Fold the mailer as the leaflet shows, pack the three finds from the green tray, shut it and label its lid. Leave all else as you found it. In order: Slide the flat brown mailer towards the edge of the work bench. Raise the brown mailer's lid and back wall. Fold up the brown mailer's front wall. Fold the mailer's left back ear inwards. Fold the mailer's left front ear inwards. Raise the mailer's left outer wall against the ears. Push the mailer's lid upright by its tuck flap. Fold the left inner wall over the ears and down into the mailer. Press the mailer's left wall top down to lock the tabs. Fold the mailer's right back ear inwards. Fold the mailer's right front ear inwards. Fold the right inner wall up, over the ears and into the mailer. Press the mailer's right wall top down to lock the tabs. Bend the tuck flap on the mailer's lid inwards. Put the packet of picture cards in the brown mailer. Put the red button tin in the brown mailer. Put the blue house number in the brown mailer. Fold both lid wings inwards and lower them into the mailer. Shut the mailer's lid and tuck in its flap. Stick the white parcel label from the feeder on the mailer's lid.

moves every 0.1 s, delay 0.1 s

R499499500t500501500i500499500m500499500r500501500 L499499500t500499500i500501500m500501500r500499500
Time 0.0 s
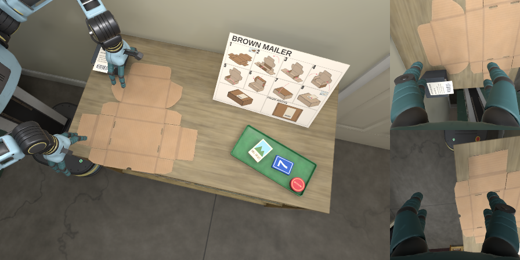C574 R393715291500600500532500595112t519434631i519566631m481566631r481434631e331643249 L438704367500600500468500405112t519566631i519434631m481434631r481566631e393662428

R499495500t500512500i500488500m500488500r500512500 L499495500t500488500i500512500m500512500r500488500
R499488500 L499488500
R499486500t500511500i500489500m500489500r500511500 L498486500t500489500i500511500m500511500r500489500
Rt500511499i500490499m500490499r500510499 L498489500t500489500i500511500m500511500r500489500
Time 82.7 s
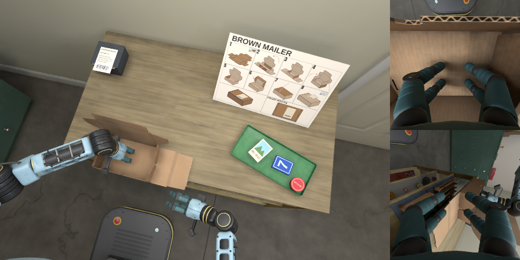C574 R481745253419547535452412505035t519475631i519526631m481525631r481475631e515688165 L427751296500600501403500526034t518525631i519474631m481474631r481527631e358689264

Lt500500501
Lr500495500
R498500501 Lt501501501
R497500501 Lt501501500m500504499
Lr500495499
R498500500
Lm500499500
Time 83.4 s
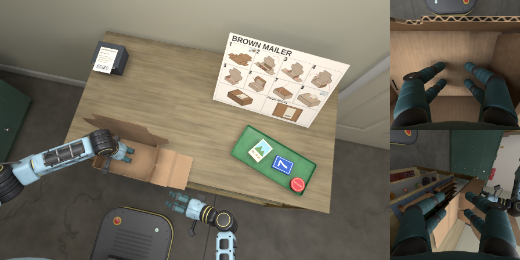C574 R481745253419547535452412505035t519475631i519526631m481525631r481475631e515688165 L427751296500600500403500526034t519525631i519474631m481477631r481526631e358689264

Lr500495500
Lt500502501m500497501
hold
R499505501
R498513502 Lm500498500
R498522502 Li500500501
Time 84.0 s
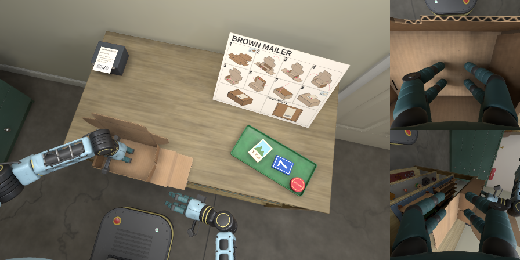C574 R481745253419547535452412505035t519475631i519526631m481525631r481475631e515688165 L427751296500600500403500526034t519524631i519474631m481476631r481525631e358689264

R498527502 Lt500503500
R498524502 Lm500498500
hold
R500507504
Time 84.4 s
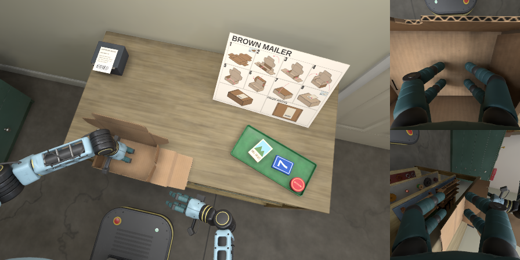C574 R481752253419546535452412505035t519475631i519526631m481525631r481475631e512691168 L427751296500600500403500526036t519526631i519474631m481474631r481526631e358689264

R501502508 Lm500501500
R503501513 Lt500501501m500501500
R503500516
R503500517 Li500501501
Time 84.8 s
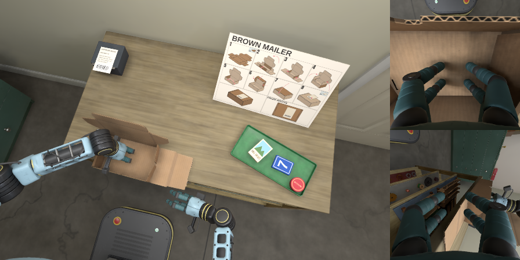C574 R481754255419547535452412505035t519475631i519526631m481525631r481475631e512693170 L427751296500600500403500526036t519526631i519474631m481474631r481526631e358689264

R503499518 Lr500495499
R501490515
R499472511 Lt500500501
R494456506 Lt500499500r500501500
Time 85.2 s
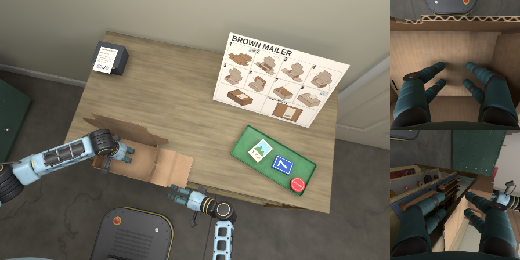C574 R482753261419547535452412506035t519475631i519526631m481525631r481475631e512694174 L427751296500600500403500526036t519527631i519475631m481475631r481522631e358689264

R488447505e517480488 Lr500503500
R481445505e517480490 Lr500504500
R474448507 Lt500498500
R466452509
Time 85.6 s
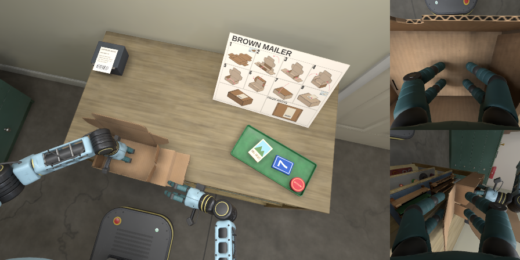C574 R479737263419547535451413506035t519475631i519526631m481525631r481473631e517687171 L427751296500600500403500526036t519527631i519475631m481475631r481524631e358689264

R460457511r500503499
R454464512 Lr500500501
R450472513r500504499 Lt500497501
R455480511 Lt500497500
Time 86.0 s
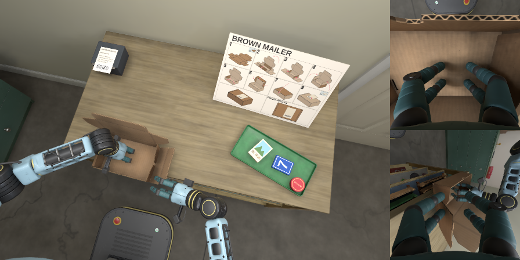C574 R466724266419547535451413506035t519475631i519526631m481525631r481473631e519686173 L427751296500600500403500526036t519527631i519475631m481475631r481525631e358689264

R470488508
R494497502r500504500 Lt500497500r500501500
R519506495 Li500501500
R537516490
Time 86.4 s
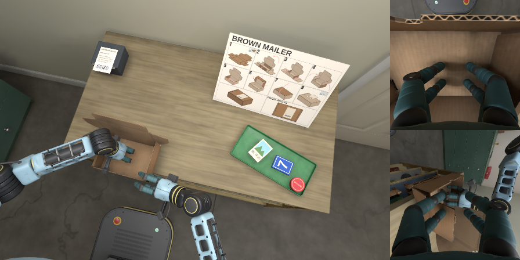C574 R458720268419547535452413506035t519475631i519526631m481525631r481475631e518688175 L427751296500600500403500526036t519526631i519474631m481475631r481525631e358689264

R545524488r500501500 Lt499497500r500502500
R547530489
R545534491r500499500 Lt499496500
R546532495
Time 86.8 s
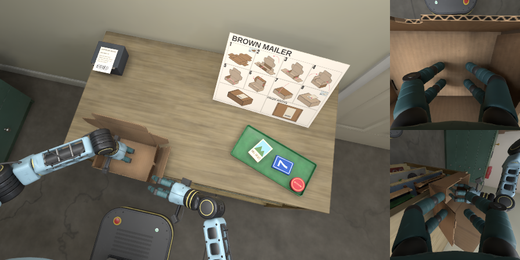C574 R472727264419546535452412505035t519475631i519526631m481525631r481477631e518687171 L427751296500600500403500526036t518526631i519474631m481475631r481526631e358689264

R550524500r500498500e502501510 Lt500496500
R550518510498499498500r500498500
R547517521494497497500 Li500502501r500501501
R539520532490496495500 Lm500500501r500500501
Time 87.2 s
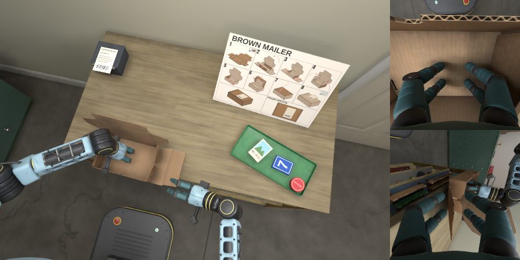C574 R487735265419547534452413506035t519475631i519526631m481525631r481475631e519688176 L427751296500600500403500526036t518526631i519474631m481474631r481526631e358689264

R532522541487495493500
R523519538488495493500 Li500502500r500499500
R513512527492497494500 Li500502500
hold
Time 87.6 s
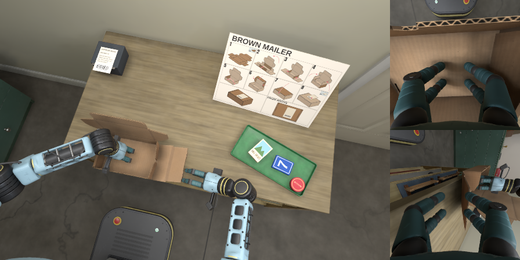C574 R498742275419554523447416513035t519475631i519525631m481525631r481475631e518689195 L427751297500600500403500526032t518523631i519475631m481476631r481527631e358689264

R500502505498500497500
R498501502 Lt500501500m500498501r500498500
Lm500497501
Lr500497500
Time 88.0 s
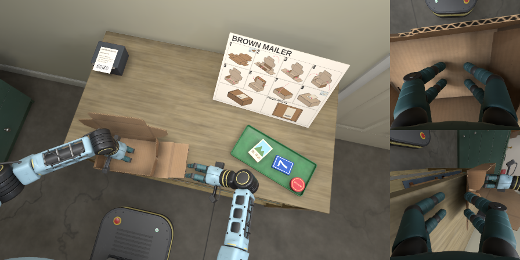C574 R499742277420557521445418514034t519475631i519524631m481525631r481475631e518689197 L427751297500600501403500526031t518523631i519476631m481476631r481527631e358689264

R500500502 Lt500502500i500500501
R504500503i500503501 Lm500496500
R508502509500499500500 Li500499501r500496500
R509504517500495500500 Lt500503501
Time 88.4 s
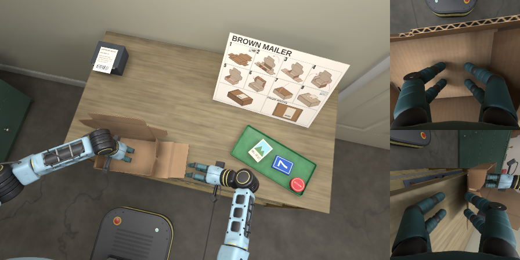C574 R500743279421557521445418515035t519475631i519526631m481525631r481475631e518689199 L427751297501600501403500526032t518524631i519475631m481475631r481527631e358689264

R507505525500492500500t500505500i500495500m500495500r500505500
R503505530500490500500 Lr500496500
R498503526500491499500t500505500i500494500 Li500499501
R497501517i500495498m500496499r500504499 Lt501503501
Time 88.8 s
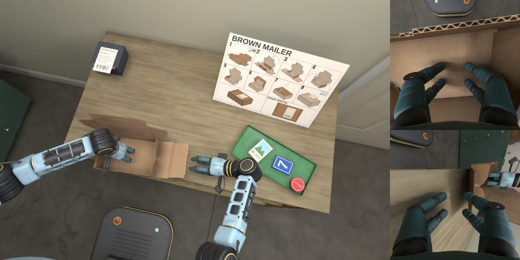C574 R502744287418556514444417509026t519479631i519521631m481521631r481479631e513686216 L427751297500600500403500526032t518524631i519476631m481473631r481527631e358689264

Rt500506498i500490497m500491497r500509497 Lt501504501i500498501r500495500
Rt500501500i500499500m500499500r500501500
Rt500499500 Lm500500501
hold
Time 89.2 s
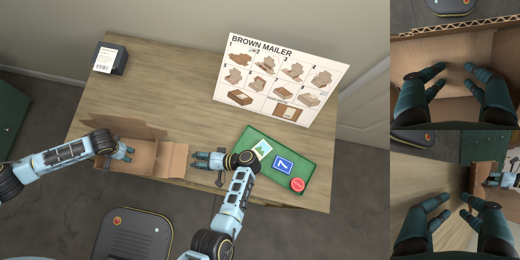C574 R502744288419557512443418508018t519482630i519516630m481517630r481483630e512685220 L427751297500600500403500526033t519525631i519475631m481473631r481526631e358689264

Lt500504501r500495500
Lm500500501r500494500
Ri500501500 Li500497501
R499499499 Lm500501500r500494499
Lt500504501
Lr500494499
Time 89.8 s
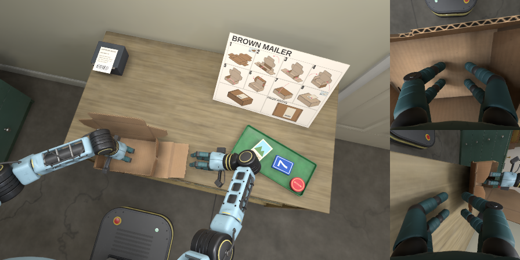C574 R502744288419557512443418508023t519480631i519519631m481519631r481481631e512685220 L427751297500600501403500526033t519525631i519476631m481473631r481525631e358689264

Li500496501m500501500r500498500
Lm500501500r500502500
Li500495501r500504500
hold
R496500500 Li500495501
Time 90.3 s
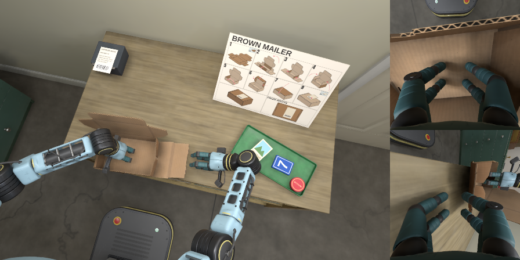C574 R502744288419557512443418508023t519480631i519520631m481519631r481481631e512685219 L427751297500600500403500526034t519526631i519476631m481474631r481524631e358689264

R486502501
R474503503t500493500i500507500m500507500r500493500 Li500494501m500502500
R467494504t500491500i500509500m500509500r500491500 Lt499503500
R465483504t500495500i500506500m500506500r500494500
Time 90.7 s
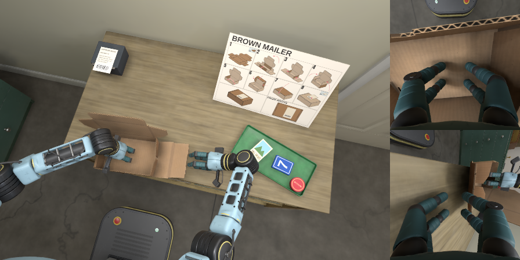C574 R498745289419558512443418508029t519477631i519522631m481522631r481478631e511687217 L427751297500600500403500526034t519526631i519476631m481474631r481525631e358689264

R465474504t500494500i500507500m500508500r500492500 Li500494501
R464471504m500507500r500495500 Lt500503501
R461476504m500505500e502504490 Lt500499500i500502500m500504499r500497500
R457482505e499504495 Lt500495499i500508498m500509498r500492498
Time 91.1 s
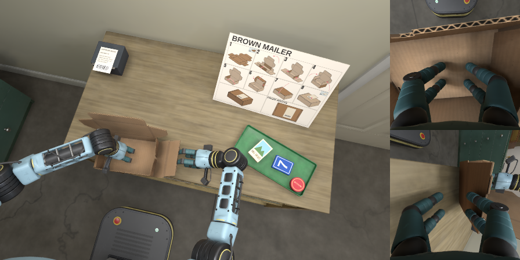C574 R487738290419558512443418508044t519470631i519530631m481530631r481470631e512690211 L427751297501600500403501526035t518526630i519476631m481474631r481525631e358689264

R455490505 Lt500493499i500511498m500511498r500489498
R454495505500500500500 Lr500490498
R460499504499500494500i500501500 Li500507499m500504499r500495499
R467500504498500488500 Lt500496500i500501500m500499500r500501500
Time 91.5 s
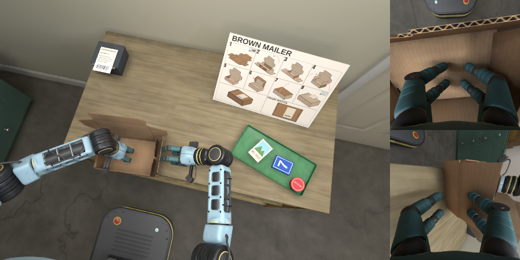C574 R475735292419558511443418508045t519469631i519530631m481531631r481469631e511691210 L427752297500600500403500526027t518524630i519481629m481483629r481517629e358689264

R473501504497500482500i500502500 Lt500498501i500497501m500497501r500504501
R477502503497500478500 Lt500499501i500495501m500495501r500505501
R479505503497500477500 Lt500500501i500494502m500495502r500505502
R481507503497500476500 Lm500494502
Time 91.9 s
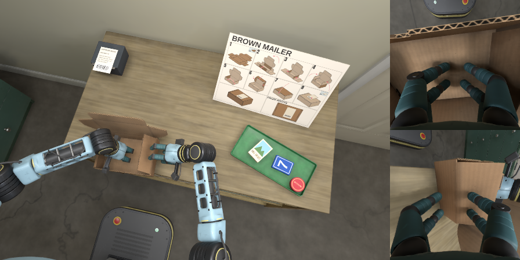C574 R466735293429570509431429510045t519469631i519530631m481531631r481469631e511691212 L427752297499600500403499526024t518523630i519483629m481483629r481518629e358689264

R483507502497500475500i500503501m500501501 Lt501500501i500494502r500504501
R484505502497500474500i500503501 Lm500494502
R486504502497500473500 Lt500501501r500505501
R487504502497500473500m500501501
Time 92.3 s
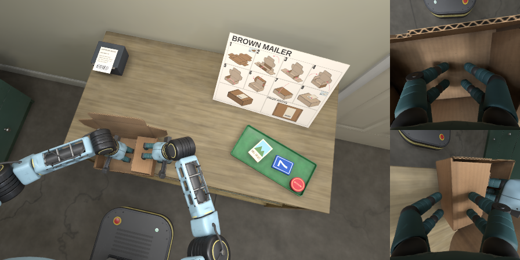C574 R460737294453588506413453512047t519469631i519532631m481531631r481469631e509689218 L427752297499600500403499526026t518524630i519482629m481482629r481520630e358689264

R489505502497500473500 Li500494501
R491506501497500474500
R492507501497500474500
R494508501497500475500t500505501i500495500m500495500r500505501 Lm500494501
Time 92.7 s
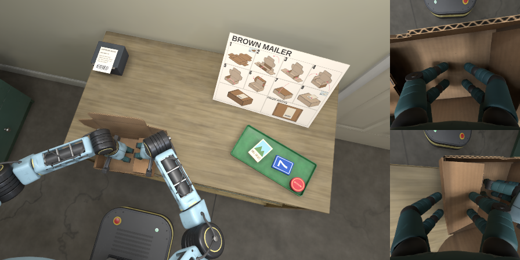C574 R458739294477597503404476513047t519469631i519533631m481531632r481469631e505688224 L427752297499600500403499526027t518524630i519480630m481482630r481521630e358689264

R497511501497500481500t500505500r500505500
R500514500i500494499m500495499
R502517500t500504499i500494499m500493499r500506499
R502518499t500506499i500492498m500492498r500509498
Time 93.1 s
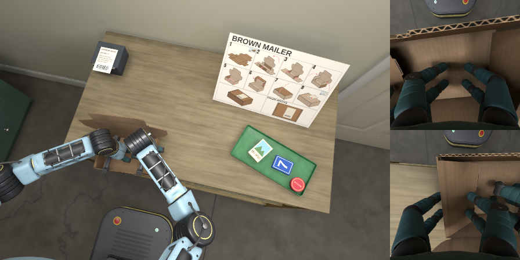C574 R457742294499600500401499514041t519472631i519529631m481528631r481472631e499687230 L427752297499600500403499526028t518524630i519479630m481480630r481521630e358689264

R503515499i500495499m500494499
R504512499i500496499r500507498
R504509499t500504499m500497500r500507499
R504507499t500508499i500493499m500493499r500511498
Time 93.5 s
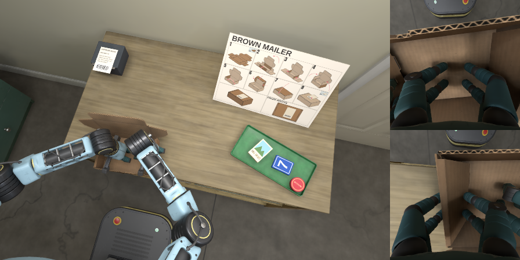C574 R458746294500600500401500514030t519477630i519522630m481521630r481477630e499688230 L427752297499600500403499526028t518524630i519479630m481480629r481521630e358689264

R504505499t500508498i500492498m500491498r500511497
R504504499t500508498i500490498m500489497r500512497
Rt500508498i500490498m500488497r500512497
R503503499t500508498i500488497m500486496r500513497
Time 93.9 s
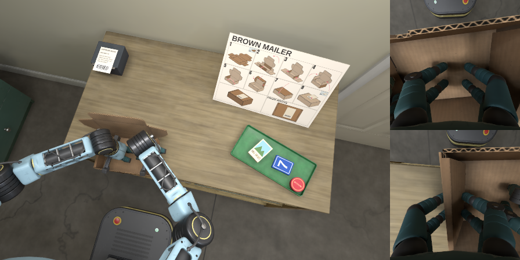C574 R459747294500600500401500514021t519482629i519519629m481519630r481483629e499688229 L427752297499600500403499526028t518524630i519479630m481479630r481521630e358689264

Rt500508498i500487496m500485495r500513496
Rt500508497i500486495m500484494r500514494
R503503499t500509497i500485494m500483494r500515494
Ri500484494m500481493r500516494
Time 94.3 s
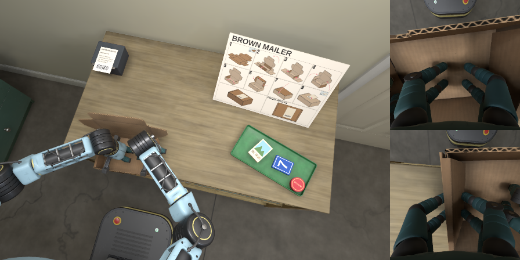C574 R460747294500600500401500514019t519483629i519518630m481518630r481484629e499688229 L427752297499600500403499526028t518523630i519479630m481479630r481521630e358689264

Rt500510496i500482493m500480492r500517493
Rt500511496i500481492m500479491r500518492
hold
Rt500512495i500479491m500477490r500520491
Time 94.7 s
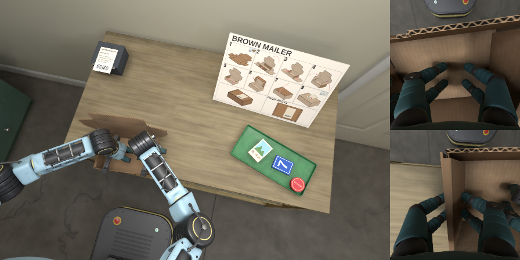C574 R460747294500600500401500514018t519484629i519518630m481518630r481484629e500688229 L427752297500600500403499526028t518523630i519479630m481479630r481521630e358689264

Rt500513495i500478490m500476489r500521490
Ri500477490m500475489r500522490
Rt500513494i500478490m500476489r500523489
hold
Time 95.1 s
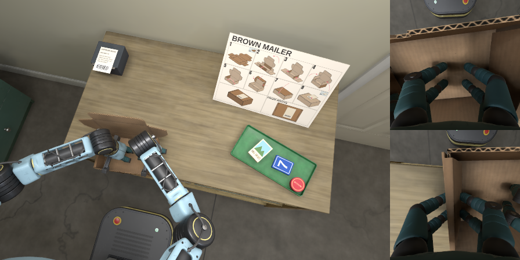C574 R460748294500600500401500514010t519487628i519512628m481513628r481487628e500688229 L427752297499600500403499526028t518523630i519479630m481479630r481522630e358689264

Rt500511495i500486493r500520489
Ri500485492m500482491r500521488
Rt500512494i500484491m500481489r500522487 L499504498500499499500
Rt500513494i500483491m500480489r500523487 L499485500500497499500
Ri500482490m500479488r500524486 L498463501500494499500
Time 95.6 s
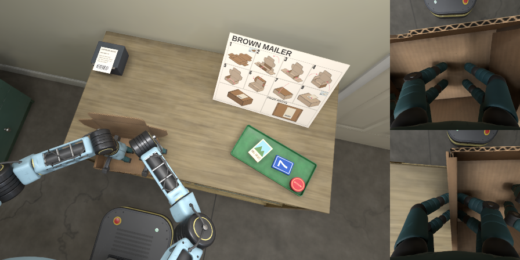C574 R461748294500600500401500514004t519489627i519509627m481509627r481490627e500688229 L427751296499600500403499525031t518524631i519478630m481478630r481523630e358689264

L497441504500492499500i500498501m500498501e492485513
L496431504500493499500t501496500i500503501m500503501r500497501e493481516
L490436506501500498500t501494498i500508498m500508498r500492498
R501501500500501500500 L485446507502509497500t500497500i500503500m500503500r500497500
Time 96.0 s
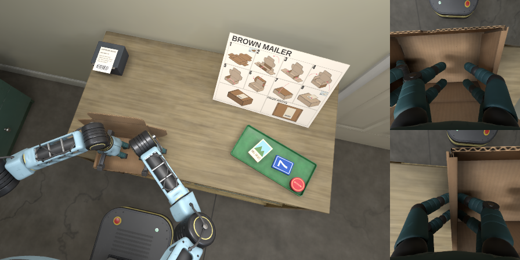C574 R460748294500600500401500514004t519489627i519509627m481509627r481490627e500688229 L426732298501600501402501519027t519522631i519479631m481479631r481521631e355684268

R506501508500502500500 L479461508502517497500t500494498i500510497m500510497r500490497
R512501516500505499500 L477474509503522496500t500502501i500498501m500498501r500501501
R518501524500506500500 L476483509503524496500t500501501r500503501
R520501525500507500500 L477488509503524496500
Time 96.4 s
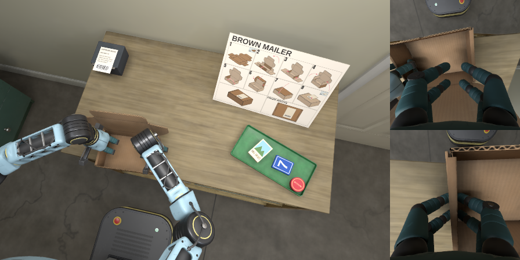C574 R462748297500600500401500517004t519489627i519509627m481509627r481490627e499687230 L420723300505600503407503535021t519519630i519483630m481483630r481517630e349681270

R516501519 L477489509503524496500r500503501
L477490508503525496500
L476490508503525496500
L476490508503525496500
